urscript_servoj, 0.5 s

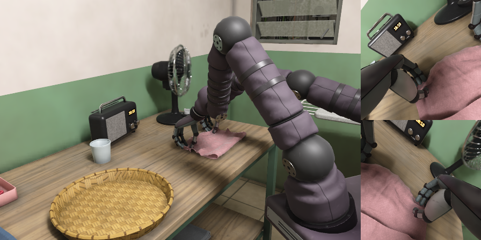R joints -45 81 -54 42 56 45 -34, 749 152 835, 0 0 -100, 76 65 0, 14, tips 15 26 139, 21 56 140, 4 53 140, -12 54 136, -27 55 121. L joints 0 27 -6 120 -99 34 118, 626 306 835, 0 0 -100, -77 -64 0, 15, tips 15 -25 139, 21 -56 140, 4 -55 140, -12 -54 136, -28 -57 121. Torso joints 442. Camera -461 670 1339, 90 -28 -32, -30 -95 -3
servoj([-0.7936, 1.4220, -0.9350, 0.7358, 0.9793, 0.7921, -0.5964]) # right
rq_move(224) # right
set_thumb([0.015, 0.026, 0.139]) # right
set_index([0.021, 0.056, 0.140]) # right
set_middle([0.004, 0.053, 0.140]) # right
set_ring([-0.012, 0.054, 0.136]) # right
set_little([-0.027, 0.055, 0.121]) # right
servoj([0.0036, 0.4678, -0.1090, 2.0937, -1.7259, 0.5977, 2.0616]) # left
rq_move(221) # left
set_thumb([0.015, -0.025, 0.139]) # left
set_index([0.021, -0.056, 0.140]) # left
set_middle([0.004, -0.055, 0.140]) # left
set_ring([-0.012, -0.054, 0.136]) # left
set_little([-0.028, -0.057, 0.121]) # left
set_torso([0.442])

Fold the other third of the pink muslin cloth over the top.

servoj([-0.8092, 1.4071, -0.9361, 0.7851, 1.0017, 0.7786, -0.6302]) # right
rq_move(255) # right
set_thumb([0.015, 0.033, 0.139]) # right
set_index([0.021, 0.048, 0.140]) # right
set_middle([0.004, 0.044, 0.140]) # right
set_ring([-0.013, 0.044, 0.136]) # right
set_little([-0.027, 0.045, 0.121]) # right
servoj([-0.0003, 0.4609, -0.1082, 2.1151, -1.7404, 0.6039, 2.0833]) # left
rq_move(252) # left
set_thumb([0.015, -0.032, 0.139]) # left
set_index([0.021, -0.048, 0.140]) # left
set_middle([0.004, -0.048, 0.140]) # left
set_ring([-0.012, -0.044, 0.136]) # left
set_little([-0.028, -0.045, 0.121]) # left
